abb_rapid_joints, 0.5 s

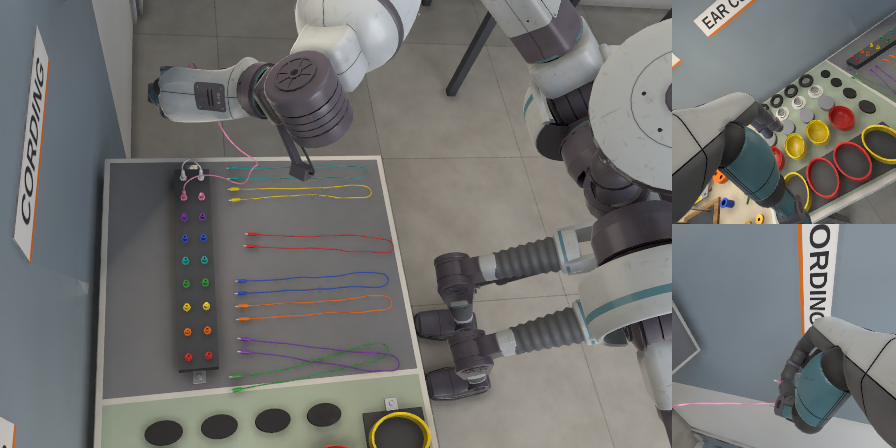R joints 165 22 -111 94 -114 99 -143, 819 -128 390, 8 -78 -62, 99 10 0, 0, tips 24 48 133, 27 68 135, 9 56 79. L joints 5 69 76 133 89 -100 22, 434 518 253, 0 0 -100, -100 0 0, 119, tips 21 14 152, 30 -130 154, 6 -130 154. Torso joints 282. Base. Camera 805 437 1068, -22 -44 -87, -98 11 19
T_ROB_R: MoveAbsJ [165.1,22.1,-111.3,93.8,-113.6,98.6,-143.1], vmax, fine, tool0;
T_ROB_R: g_MoveTo 0.0;
T_ROB_R: Set_thumb [24.2,47.8,133.0];
T_ROB_R: Set_index [27.3,68.4,135.5];
T_ROB_R: Set_middle [8.8,56.2,78.8];
T_ROB_L: MoveAbsJ [4.5,68.7,76.4,132.6,88.8,-99.9,22.1], vmax, fine, tool0;
T_ROB_L: g_MoveTo 119.0;
T_ROB_L: Set_thumb [21.4,13.6,151.9];
T_ROB_L: Set_index [29.9,-129.6,153.6];
T_ROB_L: Set_middle [5.8,-130.1,154.5];
Set_torso [281.6];
Set_base [0.0,0.0,0.0];

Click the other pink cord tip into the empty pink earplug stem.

T_ROB_R: MoveAbsJ [160.0,29.5,-113.5,97.6,-134.2,83.7,-159.1], vmax, fine, tool0;
T_ROB_R: Set_thumb [25.2,54.2,130.2];
T_ROB_R: Set_index [28.3,62.0,131.8];
T_ROB_L: MoveAbsJ [4.6,68.8,76.4,132.6,88.8,-99.9,22.2], vmax, fine, tool0;
Set_base [0.0,-0.1,0.0];
